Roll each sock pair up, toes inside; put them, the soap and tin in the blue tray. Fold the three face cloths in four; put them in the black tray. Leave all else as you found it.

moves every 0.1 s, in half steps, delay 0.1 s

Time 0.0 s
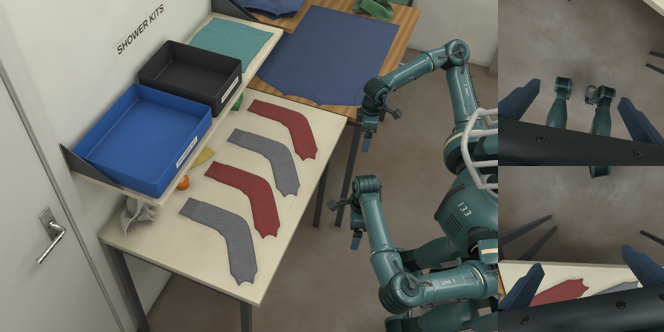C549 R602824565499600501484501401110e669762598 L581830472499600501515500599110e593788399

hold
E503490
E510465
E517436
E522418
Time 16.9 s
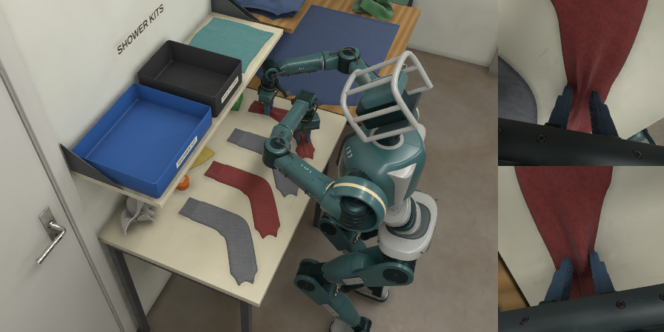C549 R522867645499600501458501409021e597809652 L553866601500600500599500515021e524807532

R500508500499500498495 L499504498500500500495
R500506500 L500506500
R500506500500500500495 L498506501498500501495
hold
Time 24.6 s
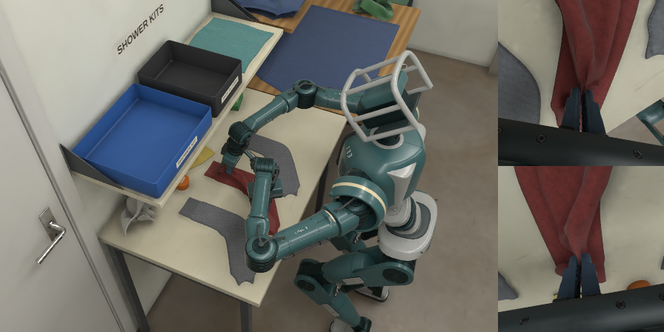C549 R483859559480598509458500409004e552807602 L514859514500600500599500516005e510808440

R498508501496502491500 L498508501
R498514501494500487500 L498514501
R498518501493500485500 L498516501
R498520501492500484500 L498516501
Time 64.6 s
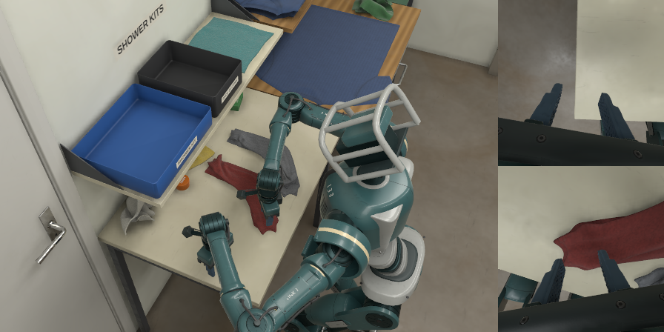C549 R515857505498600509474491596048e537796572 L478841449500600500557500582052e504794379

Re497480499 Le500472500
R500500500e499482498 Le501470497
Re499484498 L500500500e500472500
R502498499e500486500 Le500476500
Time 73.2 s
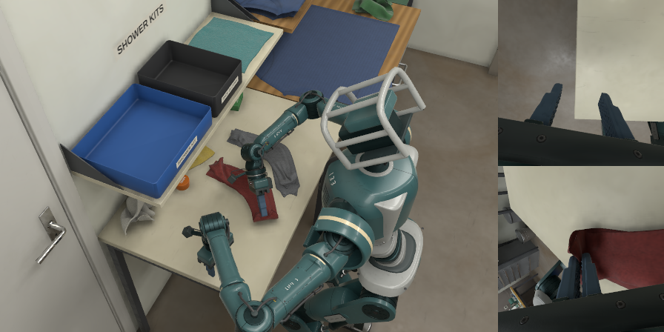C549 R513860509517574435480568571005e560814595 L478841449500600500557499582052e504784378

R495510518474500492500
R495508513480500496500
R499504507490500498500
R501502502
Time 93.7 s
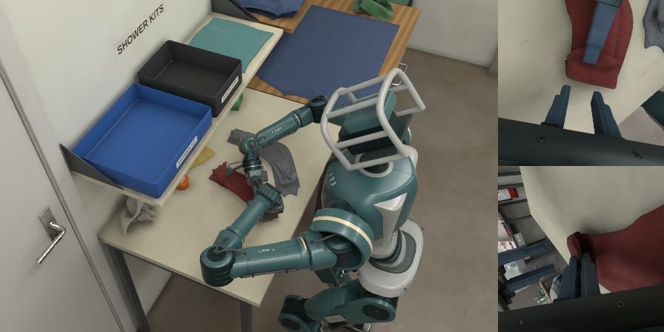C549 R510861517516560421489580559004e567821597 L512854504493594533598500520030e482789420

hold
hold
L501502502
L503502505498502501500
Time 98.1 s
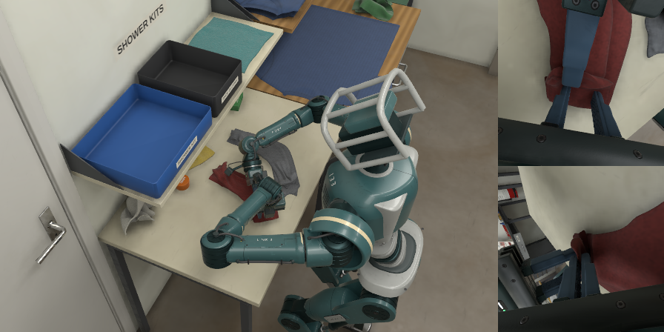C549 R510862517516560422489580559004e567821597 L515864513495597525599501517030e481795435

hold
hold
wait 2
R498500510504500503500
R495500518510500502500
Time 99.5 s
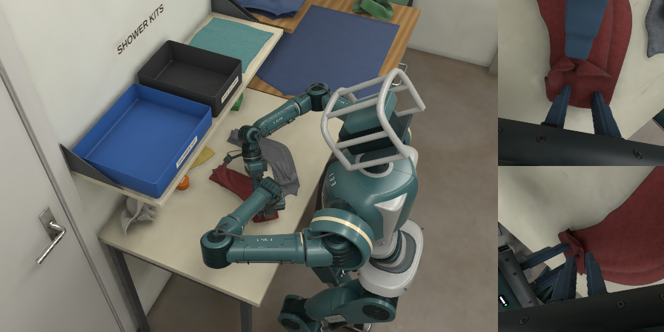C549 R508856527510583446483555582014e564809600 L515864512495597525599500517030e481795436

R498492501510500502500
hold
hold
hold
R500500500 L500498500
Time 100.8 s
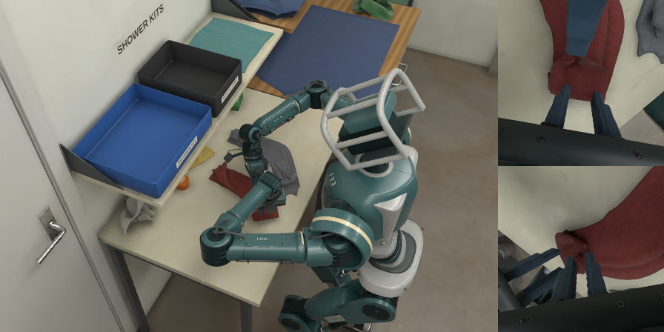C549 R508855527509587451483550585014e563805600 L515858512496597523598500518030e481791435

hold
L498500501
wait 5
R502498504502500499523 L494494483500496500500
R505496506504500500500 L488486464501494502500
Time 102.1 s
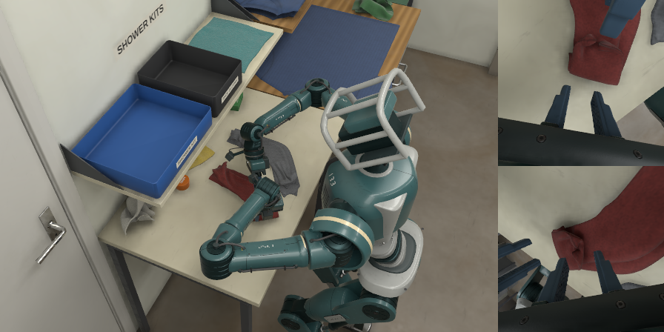C549 R510854529509589455482546587037e563803601 L511853500494597523597500525030e482788421

R511498482525498506500 L452478425493482499500
R510500469531500505500 L447480428490480498500
R509502463534500506500 L443482430489478496500
R509504463536500507500 L440484429489478496500e535488437
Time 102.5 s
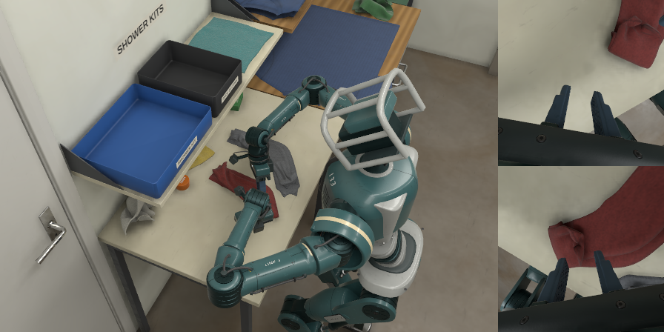C549 R512853526506596472480529594037e558799598 L501848484492598519593500538030e488785402

R508508465536500507500 L441486435491478495500
R507512468536500507500 L440486442494480496500
R508518470536500507500 L437488445494480496500
R506520471536498507500 L439490449495480498500
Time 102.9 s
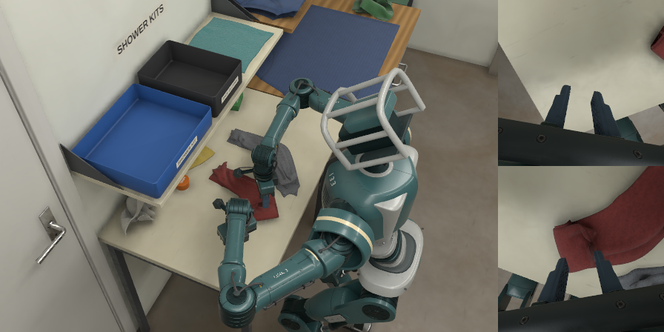C549 R514854518500600498479502598037e546793586 L489844470493599512586500552030e495784389

R505524473536500507500 L438492452495482498500
R505528478534500506500 L441494455495484498500
R504534489524500504500 L455496466497488499500
R502538499512500503500 L474498481
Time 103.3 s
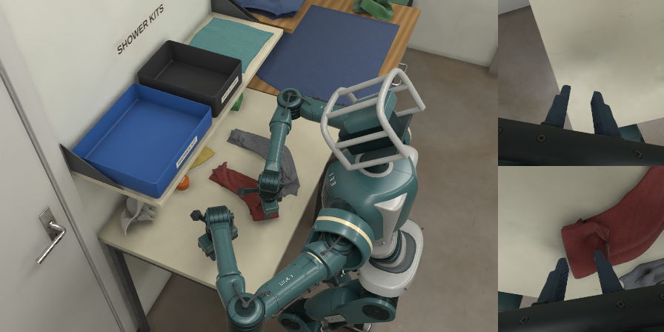C549 R515859512495597524480475595037e536791570 L476843459494600508578500563030e500785383

R500526504 L489500492
L496500497498500501500
R500500500500500500500
hold
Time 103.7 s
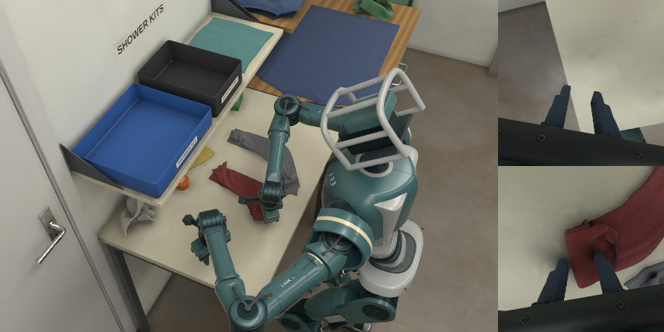C549 R515865512494595530480469593037e535793567 L472842456494600507576500565030e501785382

hold
hold
L501500502
hold
L501500502
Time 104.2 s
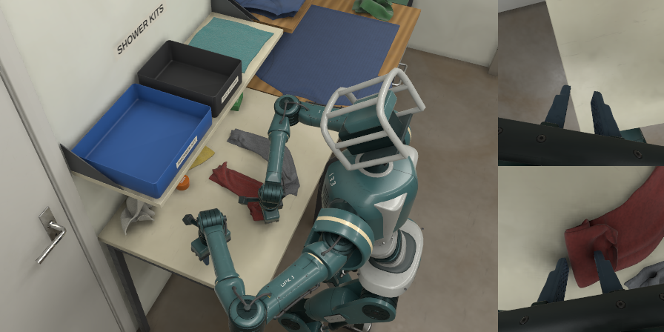C549 R515864512494595530480469593037e535793567 L472842457494600507576501565030e500785382

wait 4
R500502500
R498504501
hold
R500502500
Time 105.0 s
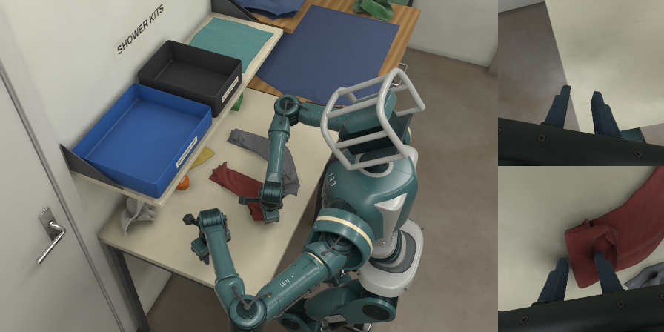C549 R515865512494595530480469593037e535794567 L473842457494600507576501565030e500785382

R501504502
hold
hold
hold
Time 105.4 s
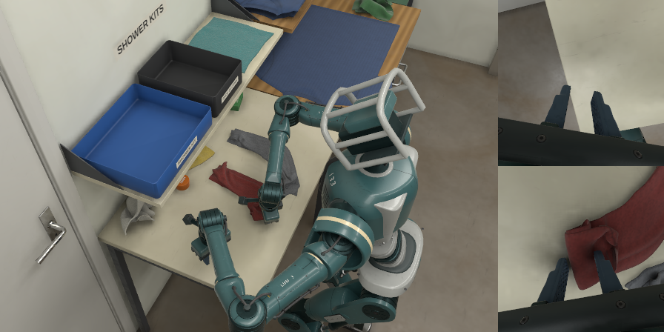C549 R515865513494595530480469593037e535794567 L472842457494600507576501565030e500785382

R500500500500500500497
hold
R500500500500500500497
hold
R500500500500500500497
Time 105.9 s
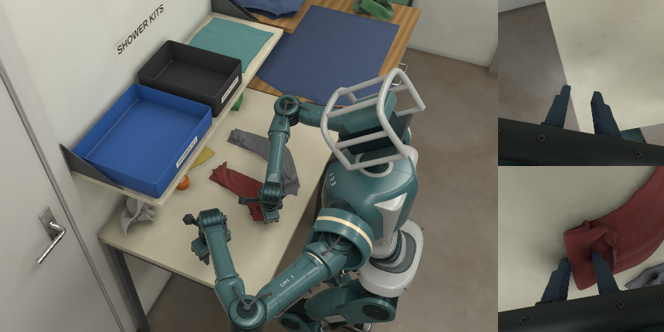C549 R515865513494595530480469593031e535794567 L472842457494600507576501565030e500785382

hold
R500500500500500500497
hold
R500500500500500500497
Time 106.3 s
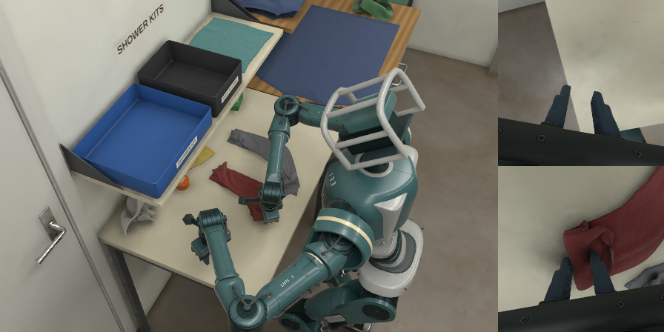C549 R515865513494595530480469593025e535794567 L472842457494600507576501565030e500785382

hold
R500502500500500500497
hold
R500502500500500500497
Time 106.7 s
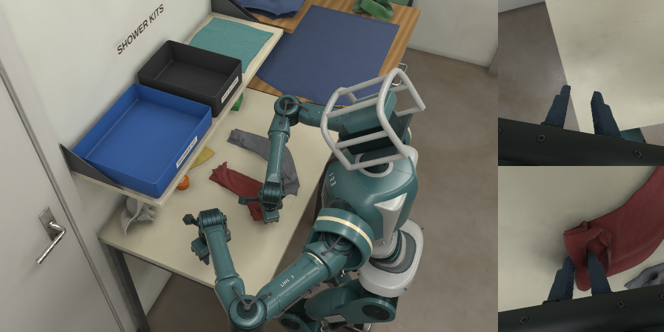C549 R515865513494595530480469593020e535794567 L472842457494600507576501565030e500785382

hold
R500500500500500500497
hold
R499500498500500500497
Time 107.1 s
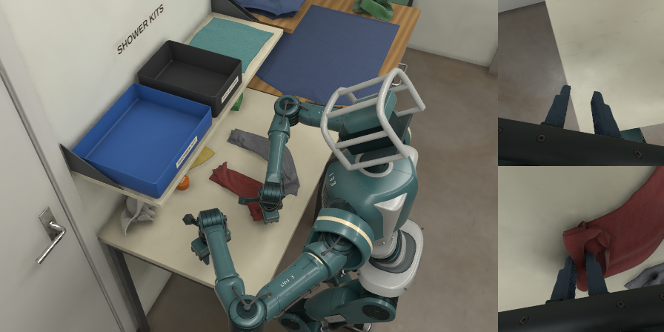C549 R515865513494595530480469593015e535794567 L472842457494600507576501565030e500785382

hold
R500502500500500500497
hold
R500502500500500500497
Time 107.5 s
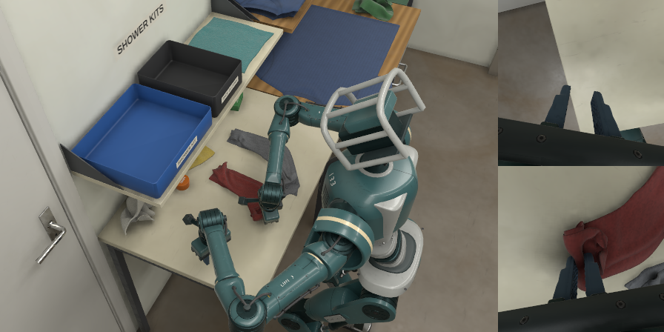C549 R515865513494595531480469593011e534794566 L472842457494600507576501565030e500785382

hold
hold
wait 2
R500496500492500497500
R502492499482500495500
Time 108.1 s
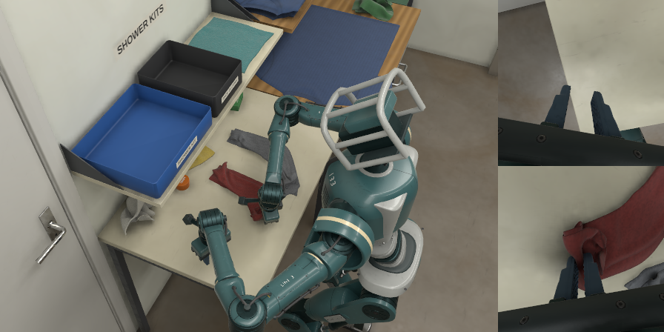C549 R515865513494595531480469593010e534794566 L473842457494600507576501565030e500785382

R502486499473500495500
R502480499466498494500
R500476500464500493500
R499478503464500493500
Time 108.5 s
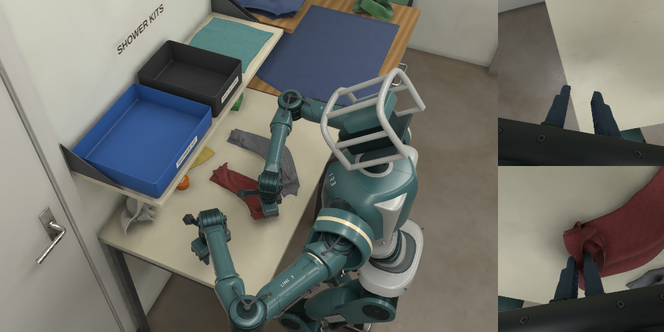C549 R515863512497599517479483596010e539795576 L472842457494600507576500565030e500785382

R496480506464500493500
R496480511463500491500
R497480512463500491500
R498482514464500493500
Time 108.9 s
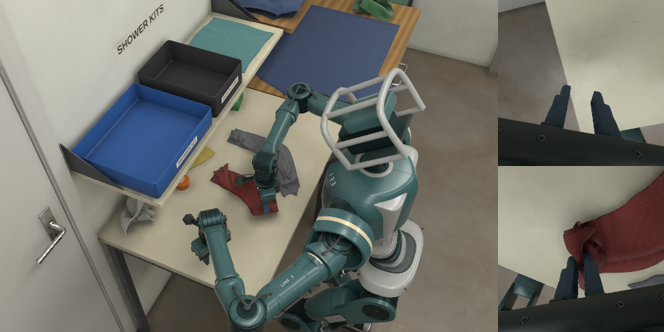C549 R515858514503599486479514597009e548798588 L472842457494600507576500565030e500785382

R496484515464500493500
R495486518463500491500
R494490520463498491500
R493494523464498493500
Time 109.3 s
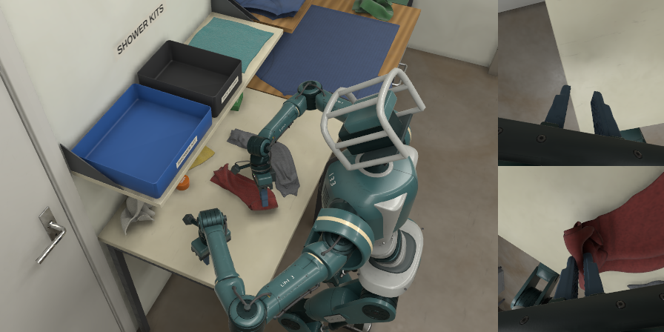C549 R514855517509591460480541589009e557803596 L472842457494600507576500565030e500785382

R494498525464498493500
R494500525463498491500
R493504528464496490500
R491510533465496492500
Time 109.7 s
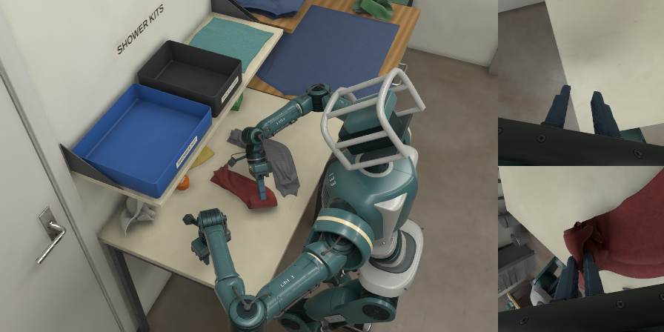C549 R513854522514579440482561577009e566810600 L472842457494600507576500565030e500785382

R491518533471498494500
R493526532476498496500
R494524525483498497500
R496518520488498497500
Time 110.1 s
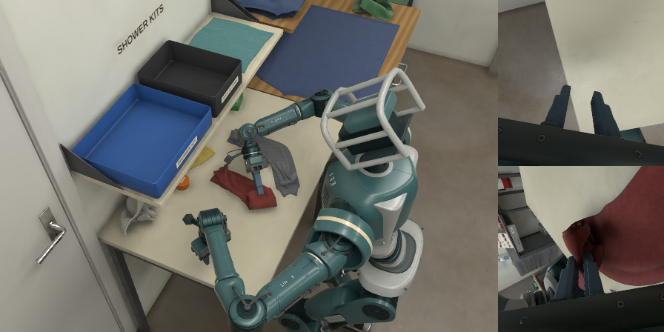C549 R511858529520560423484580558009e569817600 L472842457494600507576501565030e500785382

hold
R499502503
hold
hold
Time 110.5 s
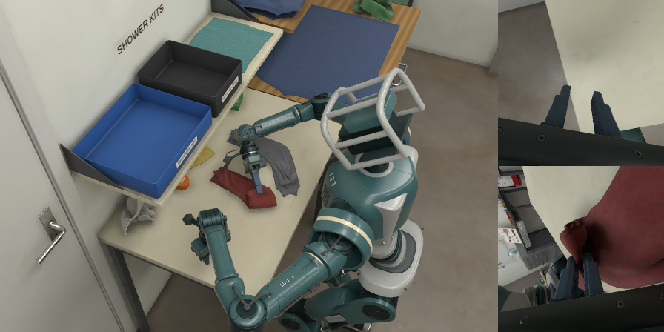C549 R511860532522555420485583553009e570819599 L472842457494600507576501565030e500785382

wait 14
R500500500499500498511
hold
hold
hold
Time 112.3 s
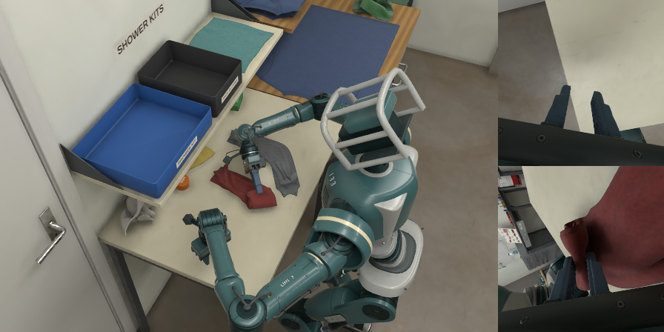C549 R511860532522555420486583554018e569819599 L472842457494600507576501565030e500785382

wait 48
R498500510505500502500
R494498520511500504500
R491494528519500507500
R492492530524500509500
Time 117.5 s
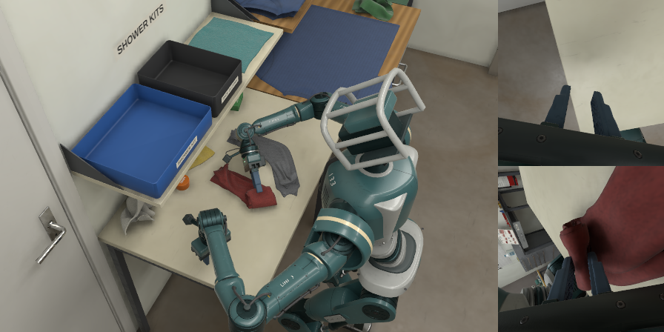C549 R510860534522559422485581556020e569818599 L472842457494600507576501565030e500785382

R495486522528502509500
R499480512532502507500
R500476504532500507500
R499476503532500507500
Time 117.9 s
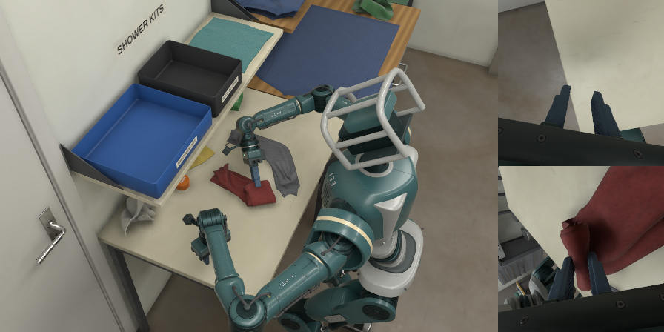C549 R509857538517574435481567572020e569811602 L472842457494600507576501565030e500785382

R499482503526500508500
R501486502518500505500
R501492502510500502500
hold
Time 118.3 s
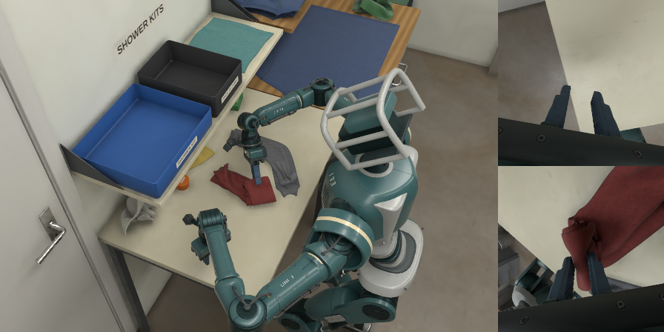C549 R509853539513585449478552582020e567805603 L472842457494600507576501565030e500785382

R500500500
hold
hold
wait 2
R502504495493500499500
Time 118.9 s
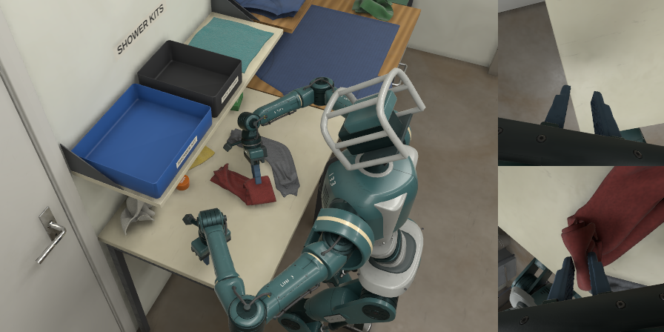C549 R509852539512587452477550584020e567805603 L472842457494600507576501565030e500785382

R503508488485500496500
R505514482476500491500
R507518477469498490500
R507522472467500491500
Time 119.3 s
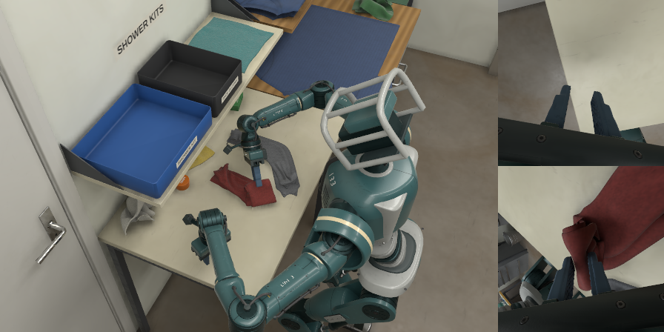C549 R510854536516579441480561576020e568808602 L472842457494600507576501565030e500785382

R506524471468500493500
R504522476472500493500
R502516481480500494500
R502508490
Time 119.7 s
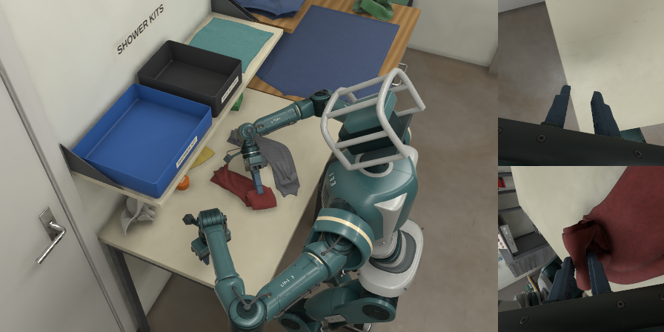C549 R511859531521563425483577561020e569816600 L472842457494600507576501565030e500785382

hold
R502502499
hold
hold
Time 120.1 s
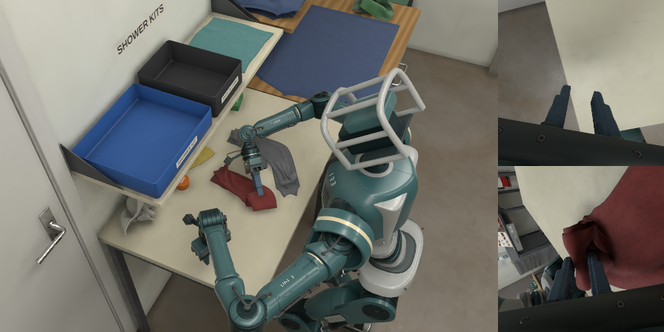C549 R511860530521561424484579559020e569818599 L472842457494600507576501565030e500785382

hold
R501494497500500500524
R501490493
R503488492
R503490492
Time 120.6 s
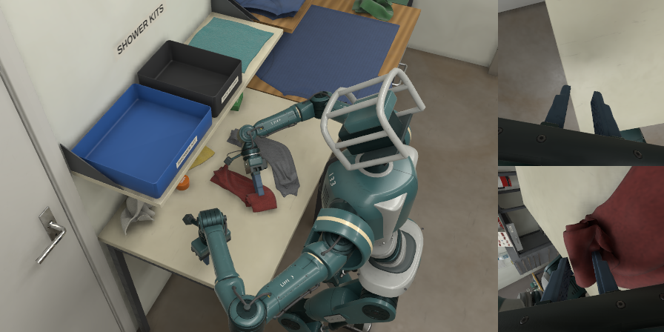C549 R511859529521562424484579559036e569818599 L472842457494600507576501565030e500785382

hold
R499498498
hold
hold
hold
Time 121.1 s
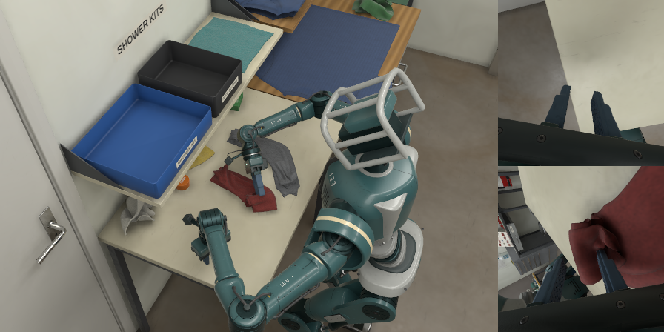C549 R512858528521562424484579559044e569817599 L472842457494600507576501565030e500785382

R499498503507500501500e497488504
R498498505515500504500e494476507
R498496510523500507500
R497496512530500508500
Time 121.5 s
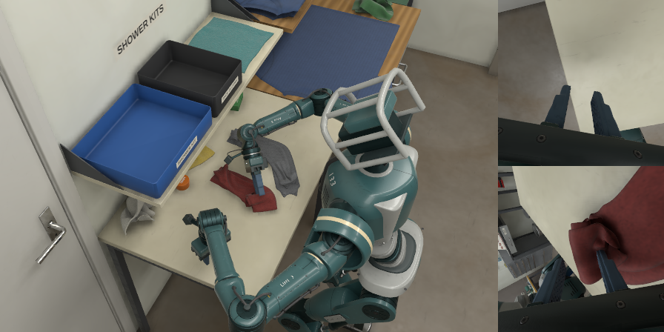C549 R511857529520567429482574565044e568815600 L472842457494600507576501565030e500785382

R497498512533500509500
R498502510533500509500
R500506509533500509500
R499508507535500508500
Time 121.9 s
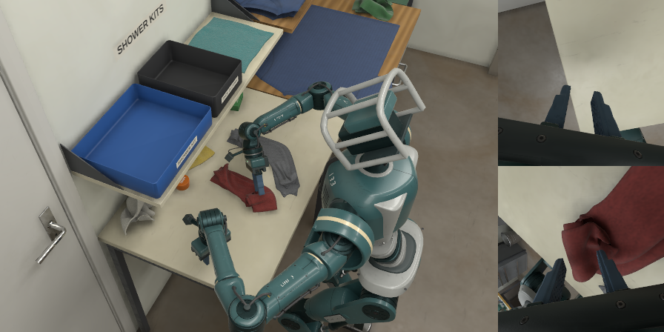C549 R511857531515582444479558579044e566808601 L472842457494600507576501565030e500785382

R497508508536500510500
R497508508536500510500
R499508507533500509500
R501510506533500509500
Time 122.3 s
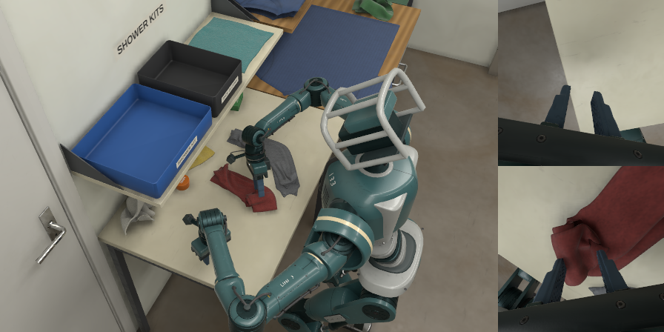C549 R510859533508595470475531592044e562803600 L472842457494600507576501565030e500785382

R500512504533500509500
R501512502533500509500
R500510500528500507500
R500508500520500504500
